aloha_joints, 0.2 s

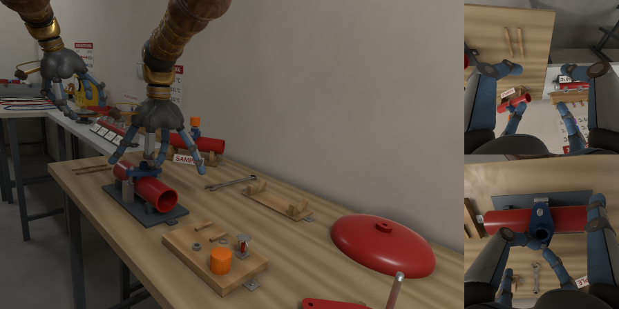R joints 18 53 -106 80 54 -71 32, 571 42 976, 0 0 -100, 74 67 0, 10, tips 0 -14 162, 124 0 174, 0 16 163, -120 0 176. L joints -63 49 127 123 -16 -75 -120, 499 406 1087, 39 15 -91, -70 69 -19, 110, tips 0 65 179, 64 0 179, 0 -65 179, -65 0 178. Torso joints 722. Base. Camera 199 -593 1238, 69 67 -29, 71 -69 9
[-1.099, 0.849, 2.220, 2.149, -0.275, -1.305, -2.102, 0.56, 0.000, 0.065, 0.179, 0.064, 0.000, 0.179, 0.000, -0.065, 0.179, -0.065, 0.000, 0.178, 0.320, 0.921, -1.858, 1.391, 0.936, -1.235, 0.550, 0.05, 0.000, -0.014, 0.162, 0.124, 0.000, 0.174, 0.000, 0.016, 0.163, -0.120, 0.000, 0.176, 0.722, 0.000, 0.000, 0.000]

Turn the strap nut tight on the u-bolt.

[-1.098, 0.850, 2.217, 2.152, -0.278, -1.308, -2.102, 0.56, 0.000, 0.064, 0.179, 0.065, 0.000, 0.179, 0.000, -0.065, 0.179, -0.065, 0.000, 0.179, 0.300, 0.972, -1.913, 1.390, 0.990, -1.188, 0.300, 0.06, 0.000, -0.016, 0.162, 0.128, 0.000, 0.172, 0.000, 0.017, 0.163, -0.121, 0.000, 0.175, 0.720, 0.000, 0.000, 0.000]
